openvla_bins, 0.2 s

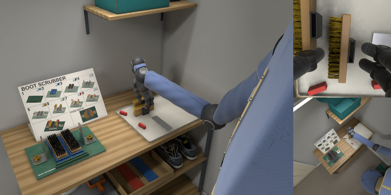R -17 27 1542, 12 82 56, 59 40 -70, 60, tips 0 -41 176, 15 41 178, -15 41 178. Base. Camera 901, 1 -86 -52

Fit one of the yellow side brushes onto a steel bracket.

128 140 135 128 128 128 98 128 121 129 128 132 129 128 132 129 128 128 128
